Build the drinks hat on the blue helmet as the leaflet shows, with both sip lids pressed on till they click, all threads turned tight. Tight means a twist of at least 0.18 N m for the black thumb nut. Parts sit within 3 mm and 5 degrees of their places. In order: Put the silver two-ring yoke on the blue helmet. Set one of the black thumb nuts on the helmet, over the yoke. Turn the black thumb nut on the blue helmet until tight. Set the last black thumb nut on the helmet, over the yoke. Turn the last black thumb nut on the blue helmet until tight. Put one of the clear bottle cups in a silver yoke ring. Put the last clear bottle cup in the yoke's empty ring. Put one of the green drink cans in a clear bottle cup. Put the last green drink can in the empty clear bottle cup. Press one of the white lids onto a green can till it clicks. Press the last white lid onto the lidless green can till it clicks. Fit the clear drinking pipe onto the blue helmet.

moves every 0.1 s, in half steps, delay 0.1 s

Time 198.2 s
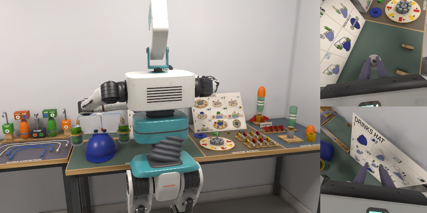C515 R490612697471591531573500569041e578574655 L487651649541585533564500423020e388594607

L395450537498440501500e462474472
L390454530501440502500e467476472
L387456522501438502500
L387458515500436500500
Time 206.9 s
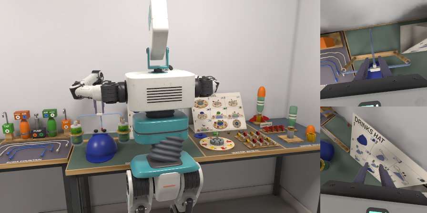C515 R490612697471591531573500569041e578574655 L390626683500600500598500519036e381571609

L500504500
hold
L500500500500500500464
hold
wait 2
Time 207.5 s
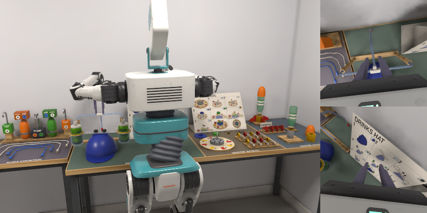C515 R490612697471591531573500569041e578574655 L390628683500600500598500519036e381572609

hold
hold
hold
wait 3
L500474500
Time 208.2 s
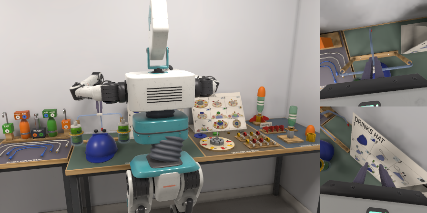C515 R490612697471591531573500569041e578574655 L390628683500600500598500519007e381572609

L500446500500502500500
L499420496500506500500
L497408488500514500500
Re500500500 L493418478500530500500e488454489
